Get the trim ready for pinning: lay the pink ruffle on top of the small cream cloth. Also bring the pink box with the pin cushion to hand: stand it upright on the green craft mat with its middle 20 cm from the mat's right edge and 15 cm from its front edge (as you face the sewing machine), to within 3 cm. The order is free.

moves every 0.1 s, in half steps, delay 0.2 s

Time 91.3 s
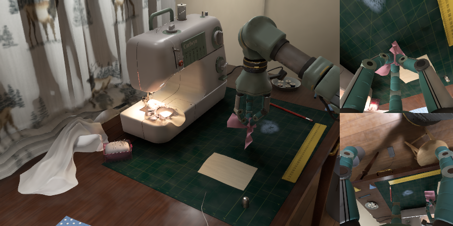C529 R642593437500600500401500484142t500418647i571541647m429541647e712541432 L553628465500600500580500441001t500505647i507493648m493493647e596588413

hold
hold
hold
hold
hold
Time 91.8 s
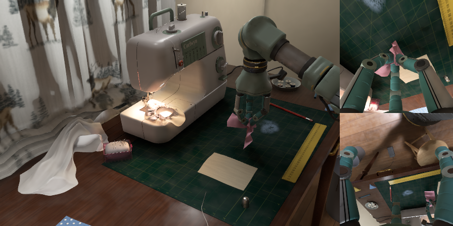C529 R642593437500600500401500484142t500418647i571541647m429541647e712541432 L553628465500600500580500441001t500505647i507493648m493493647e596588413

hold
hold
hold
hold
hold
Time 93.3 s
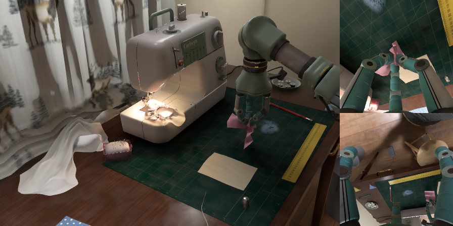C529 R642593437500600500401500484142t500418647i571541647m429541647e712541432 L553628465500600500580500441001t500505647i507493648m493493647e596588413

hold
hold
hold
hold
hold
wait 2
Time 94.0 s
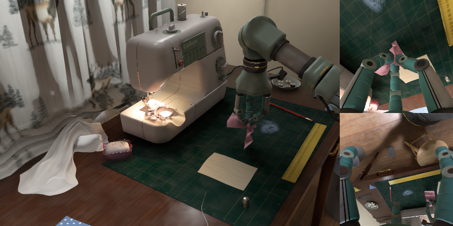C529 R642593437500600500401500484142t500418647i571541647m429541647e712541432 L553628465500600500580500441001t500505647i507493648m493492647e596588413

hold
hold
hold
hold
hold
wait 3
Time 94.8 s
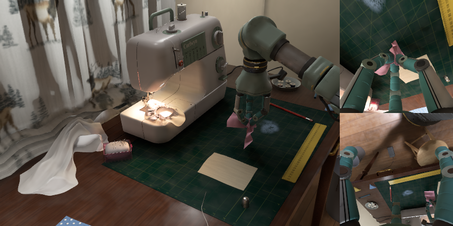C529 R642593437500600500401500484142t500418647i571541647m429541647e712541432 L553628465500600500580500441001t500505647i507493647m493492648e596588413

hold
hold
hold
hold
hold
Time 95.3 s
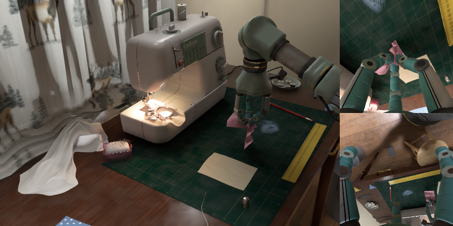C529 R642593437500600500401500484142t500418647i571541647m429541647e712541432 L553628465500600500580500441001t500505647i507493648m493492648e596588413

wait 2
L495492474497500494500
L489488451492498489500
L480486416486498482500
L472488387481498475500
L468496366478500472500t500467474
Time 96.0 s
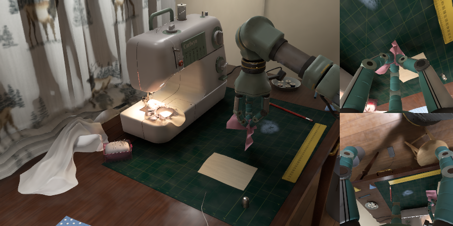C529 R642593437500600500401500484142t500418647i571541647m429541647e712541432 L552627461503600498581496441001t500505647i507493648m493492648e597587413

L470504361478500472500
L469522380484500479500
L469540410492500489500e485514499
L462558450503500504500e484554489
L459568487511500516500e485588476
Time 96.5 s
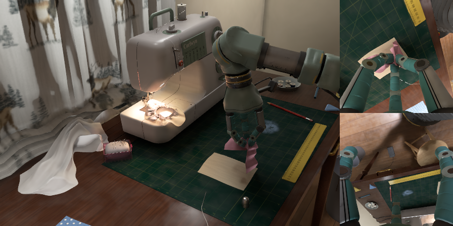C529 R642593437500600500401500484142t500418647i571541647m429541647e712541432 L546628437519597486579476443001t500504646i507493648m493492648e598578415

L453568511517500525500e485606466
L455560523520500529500
L461546522519500527500
L473534517516500521500
L484520511511500514500
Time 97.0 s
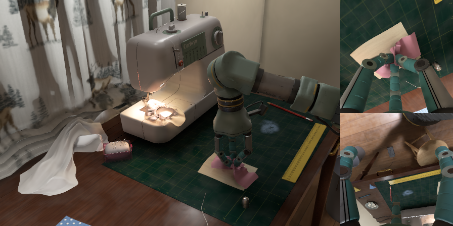C529 R642593437500600500401500484142t500418647i571541647m429541647e712542431 L538641436508600494581490442001t500504646i507493648m493492648e596593411

hold
hold
hold
hold
hold
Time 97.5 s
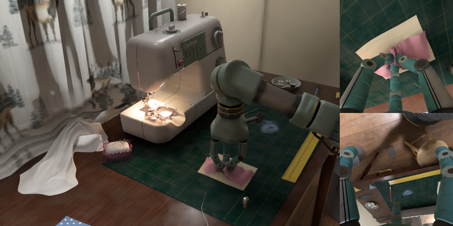C529 R642593437500600500401500484142t500418647i571541647m429541647e712542432 L535644439500600500581500442001t500504646i507493648m493492648e595602407

hold
hold
L502498498
hold
hold
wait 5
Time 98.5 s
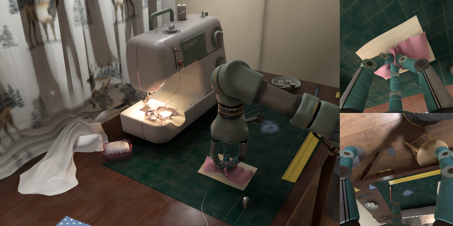C529 R642593437500600500401500484142t500418647i571541647m429541647e712542432 L535645439500600500581500442001t500505646i507493648m493492648e595603406

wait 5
Lt500469475i463525460m538525460
Lt500485487i477517478m523517478
Lt500512498i504501495m496501495
Lt500524500i520491499m479491499
Lt500529502i523487501m476488501
Lt500520502
Lt500507501i508495501m492496501
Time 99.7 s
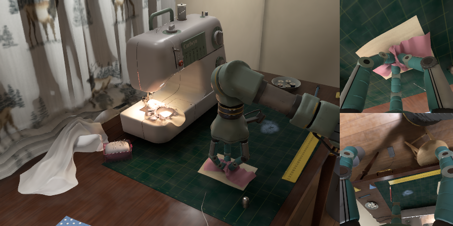C529 R642593437500600500401500484142t500418647i571541647m429541647e712542432 L535645439500600500581500442012t500515645i511493644m489493644e595603406

Li502499500m499499500
Lt500499500
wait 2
L500474498498508498500
L498452498493518497500
L492432501489530496500
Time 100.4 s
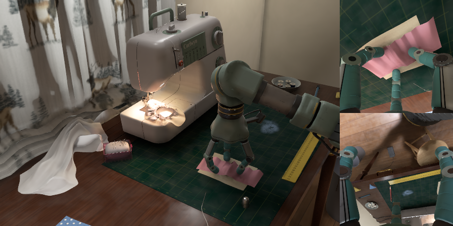C529 R642593437500600500401500484142t500418647i571541647m429541647e712542432 L535645439500600500581500442051t500533647i529483646m471483647e595603406

L484426503485540497500
L468432504483546497500
L454442505481548497500
L438458504482548499500
L429470503482550499500
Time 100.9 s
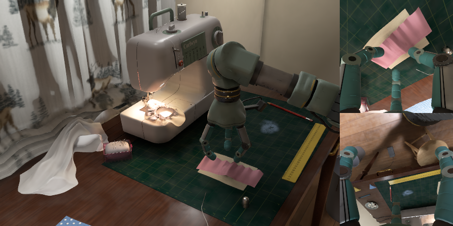C529 R642593437500600500401500484142t500418647i571541647m429541647e712542432 L533634439501600492568494427051t500533647i529483646m471483647e593591412

L425482502482550501500
L422486498482550501500
L422488497480548504500
L421488493481548506500
L423488492483548507500
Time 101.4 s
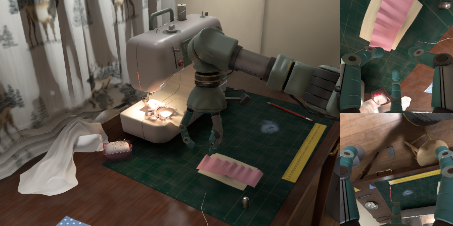C529 R642593437500600500401500484142t500418647i571541647m429541647e712542431 L519628440497598480541483410051t500533647i529483646m471483647e580582415

L423488490483550507500
L425488490483550509500
L425488490483550509500
L425488492486550511500
L424488494486548513500
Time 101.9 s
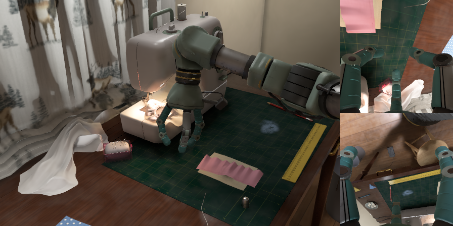C529 R642593437500600500401500484142t500418647i571541647m429541647e712542431 L503627438484594471510472405051t500533647i529483646m471483647e569581414

L424488498487548515500
L425488502487548515500
L426488508488550514500
L427488512489550516500
L428490518491550516500
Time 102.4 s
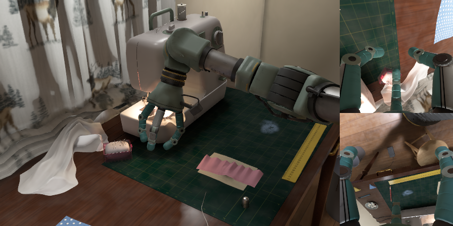C529 R642593437500600500401500484142t500418647i571541647m429541647e712542431 L487625438467589469482462409051t500533647i529483646m471483647e562582413

L432490525491550518500
L434496529493548518500
L439504532494548520500
L450520526496546519500
L465530519497542517500
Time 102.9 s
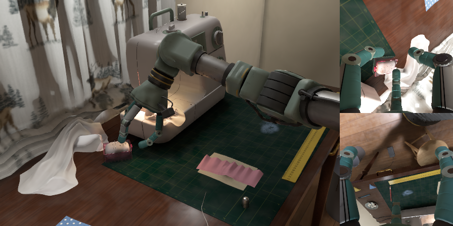C529 R642593437500600500401500484142t500418647i571541647m429541647e712542431 L473623443448583478457453423051t500533647i529483646m471483647e557583411

L481528510498530513500
hold
hold
hold
hold
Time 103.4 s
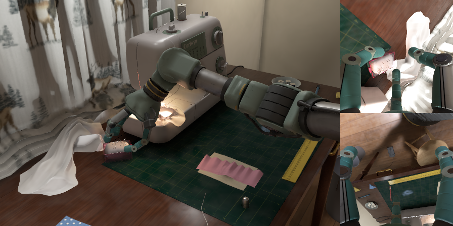C529 R642593437500600500401500484142t500418647i571541647m429541647e712542431 L465628447437577490445446437051t500533647i529483646m471483647e557590409

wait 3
L504496497
hold
hold
Lt500483500i491506502m482490500
Lm479488501
Lt500484499i490506501m479488500
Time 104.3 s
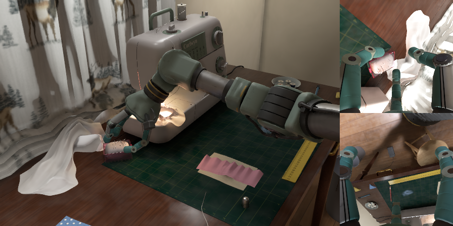C529 R642593437500600500401500484142t500418647i571541647m429541647e712542431 L465628447436576491445446437051t500533647i529483646m471483647e558590408

Li488507498m481489498
Lm485492498
Lt500499500m489494499
Lm492495500
Lm493496500
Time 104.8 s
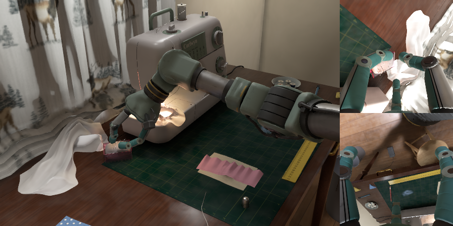C529 R642593437500600500401500484142t500418647i571541647m429541647e712542431 L465628447436576491445446437050t500514646i514492647m440466646e558590408

Lm493496499
Lm492496498
Lm492496498
Lm493496498
Lm495497498
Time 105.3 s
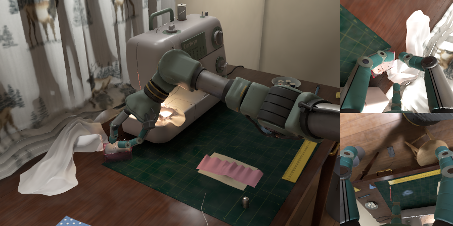C529 R642593437500600500401500484142t500418647i571541647m429541647e712542431 L465628447436576491445446437058t500514646i512493646m428459645e558590409

hold
L502500498
L502514502
L501530506
L500548510500500498500
L498556513
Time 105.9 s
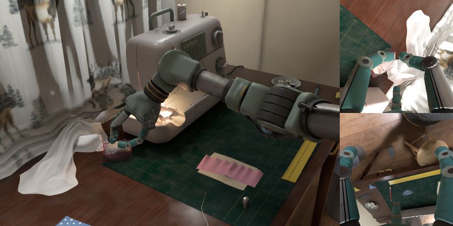C529 R642593437500600500401500484142t500418647i571541647m429541647e712542431 L465629447436576491445446437062t500514646i512493646m422455643e558590408

L498556513
L500548510
L501538506
L503528504
hold
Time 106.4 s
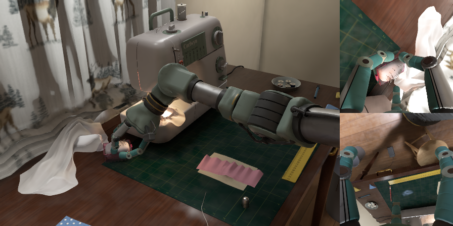C529 R642593437500600500401500484142t500418647i571541647m429541647e712542431 L464640450437577490444446437063t500514646i512493646m422455643e552592406

L504506499
hold
hold
hold
hold
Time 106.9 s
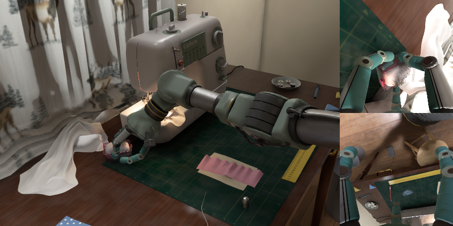C529 R642593437500600500401500484142t500418647i571541647m429541647e712542431 L464644451437577490444446437063t500514646i512493646m422455643e550592405

hold
hold
L503494495
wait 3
Lt500496500i496502500m511506504
hold
Lt500496500i496502500m510505503
Lt500496500i496502500m506503501
Lt500496500i496502500m505503500
Lt500496500i496502500m504503500
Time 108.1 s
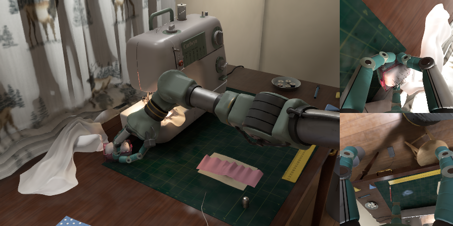C529 R642593437500600500401500484142t500418647i571541647m429541647e712542431 L464644451437577490444446437050t500510646i509495647m432461646e550592405

Lt500496500m504502500
Lm504502500
Lm504502500
Lm504503500
Lm500501500
Lt500494497i493505495m505503501
Lt500490495i487508492m512507502
Lt500489494i486509491m514508502
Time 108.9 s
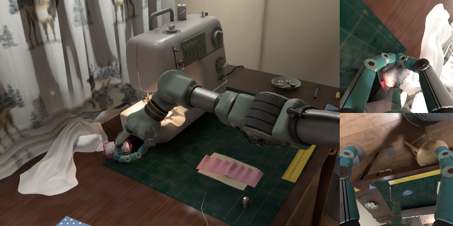C529 R642593437500600500401500484142t500418647i571541647m429541647e712542431 L464644451437577490444446437039t500506648i507495648m441466646e550592405

L503490495t500491495i488508492m511506501
L503480495i489508493
L503466495
L504450497
L504442497
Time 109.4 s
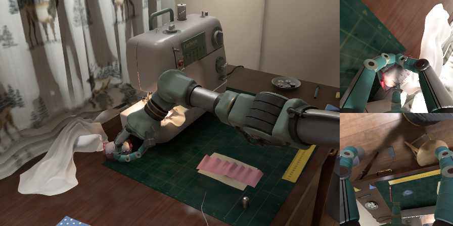C529 R642593437500600500401500484142t500418647i571541647m429541647e712542431 L464643451437577490444446437037t500505647i506495647m442467647e550592405

L504436497t500490495i487509492m512507502
L503446495t500489494i486510490m514508501
L503464495t500488493i484511489m515509501
hold
hold
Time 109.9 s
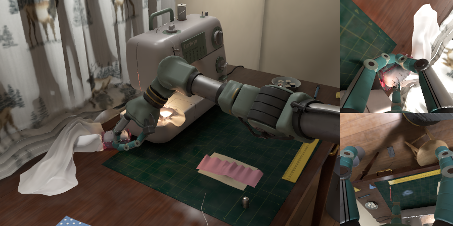C529 R642593437500600500401500484142t500418647i571541647m429541647e712542431 L464633451437577491444446437037t500505647i506495647m442467647e553589407

hold
hold
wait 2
L502494498e486508488
Le479516484
L501496496e474520479
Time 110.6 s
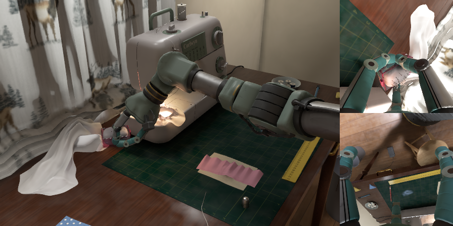C529 R642593437500600500401500484142t500418647i571541647m429541647e712542431 L464632451437577491444446437036t500504646i505495647m442467647e553588408

Le474520479
Le471516477
Le471514477
Le472512479
L516492487500504500500
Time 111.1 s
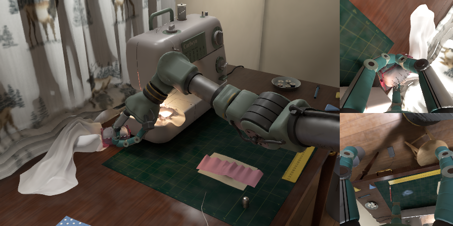C529 R642593437500600500401500484142t500418647i571541647m429541647e712542431 L464631451437577490444446437036t500504646i505495647m442467647e549592404

L532484478500508500500e521554482
L558482463500514500500e553580478
L582484450502518500500
L603490440500520500500
L621492438500522500500
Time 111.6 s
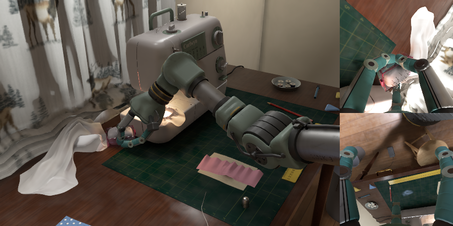C529 R642593437500600500401500484142t500418647i571541647m429541647e712542431 L469630448436577493441446440036t500504646i505495647m442467647e550601400

L633494450500524500500
L642496467500524500500
L644496489500526500500
L645498511498526500500
L641496532498526500500e598514490
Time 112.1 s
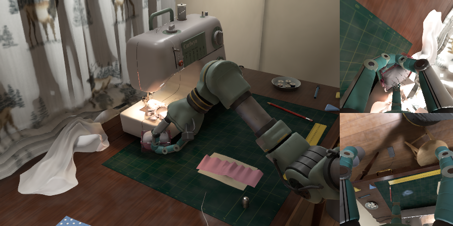C529 R642593437500600500401500484142t500418647i571541647m429541647e712542432 L493629439436577505432446450036t500504646i505495647m442467647e572619395

L634496552498524500500e567512489
L628496563500524500500e538512487
L626496572500526500500e519510490
L624496574500526500500e505506493
L624496576500526498500e506498501
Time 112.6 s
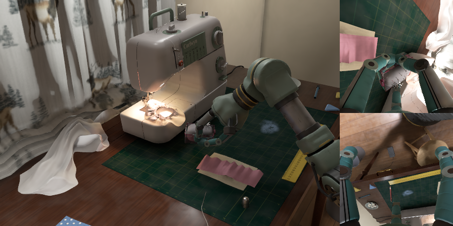C529 R642593437500600500401500484142t500418647i571541647m429541647e712542432 L520629448437576515425446462036t500504646i505495647m442467647e590623391

L624496576500526498500e499494506
L624498576500528498500e508488511
L624496574502528500500e513482516
L624496574502528500500e508478519
L621504571502526500500e508478519
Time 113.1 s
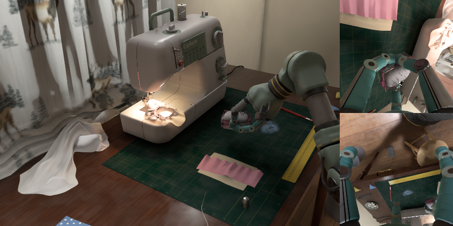C529 R642593437500600500401500484142t500418647i571541647m429541647e712542432 L545629463441577526419446477036t500504646i505495647m442467647e592623391

L614520566500526500500e507482517
L596540553500524498500e494492509
L568554538500520498500e485504499
L538560519502516498500e482514489
L518556507502512498500e487518484
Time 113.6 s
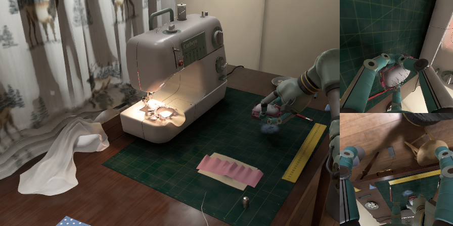C529 R642593437500600500401500484142t500418647i571541647m429541647e712542432 L567632477446577535417446491036t500504646i505495647m442467647e594620394

L506544501e491514485
L504532499
L500522498500502500500
hold
hold
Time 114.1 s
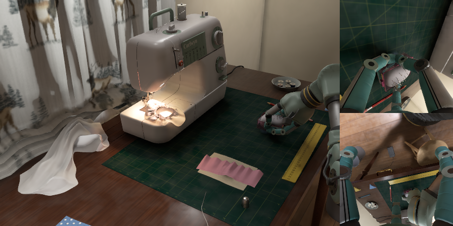C529 R642593437500600500401500484142t500418647i571541647m429541647e712541432 L571642479449577539416446496036t500504646i505495647m442467647e592623391

hold
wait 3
L496498499
hold
hold
hold
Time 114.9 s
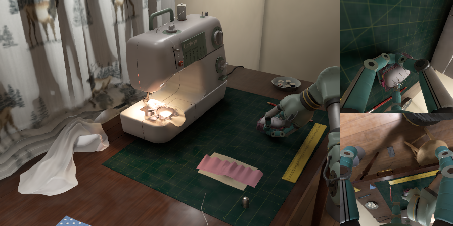C529 R642593437500600500401500484142t500418647i571541647m429541647e712542432 L571644479449577539416446497036t500504646i505495647m442467647e592623391

Lt500501499i499503498m498499500
Lt500504499i504500500m495497499
Lm493496498
Lt500504499i504499500m493496498
Lt500505500i503499500m493495498
Lt500506501i503498500
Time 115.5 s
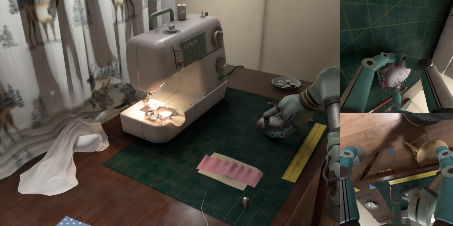C529 R642593437500600500401500484142t500418647i571541647m429541647e712542432 L571644479449577539416446497043t500508646i508495647m438465646e592623391

Lt500505501i503498500m496497499
Li503498500m496498499
hold
Lm497498499
Lm497498499
hold
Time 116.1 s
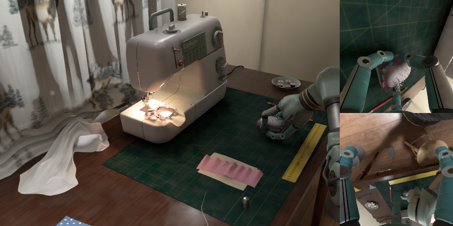C529 R642593437500600500401500484142t500418647i571541647m429541647e712542432 L571644479449577539416446497059t500515646i513493647m428459644e592623391

Lm497499499
Lm498499499
L499494496m498499499
L497482494
L494464491m499499500
L491442487m499499500
L491428483m499499500
L488422482m498499499
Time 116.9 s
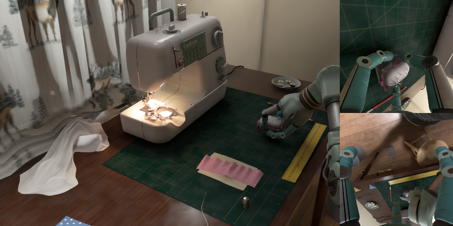C529 R642593437500600500401500484142t500418647i571541647m429541647e712542432 L570642479449577539416446497063t500515646i513492647m424456642e591623391

L490426481e494482520
L491446485m498499499
L494468491
hold
Lm499499500
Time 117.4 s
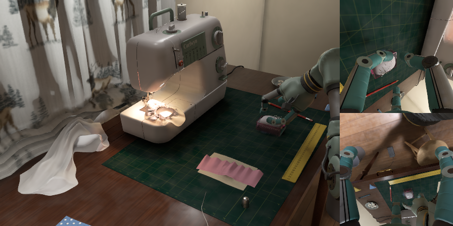C529 R642593437500600500401500484142t500418647i571541647m429541647e712542432 L569629476449577539416446497065t500515646i513492647m422455641e591621394

hold
Lm499499500
L500494498t500513501i514492500m527516509
L502482502t500529500i525486499m540523506
L505468505t500533500i530483500m529517503
L510450510t500532499i529483499m505503498
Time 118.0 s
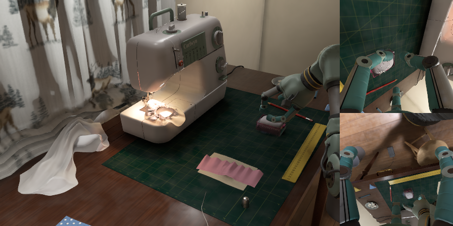C529 R642593437500600500401500484142t500418647i571541647m429541647e712542432 L568627476449577539416446497066t500518647i516491647m426457644e591620394

L511440514t500528500i526485500m487492499
L511440514t500527499i525486499m479488499
L510446512t500520500i520488499m481489499
L505462507i512493499
Lt500507500m495497500
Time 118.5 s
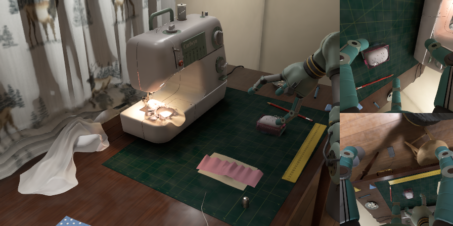C529 R642593437500600500401500484142t500418647i571541647m429541647e712542432 L570619478449577539416446497121t500569647i559466647m441466647e593615398

hold
Lt500501499
hold
hold
hold
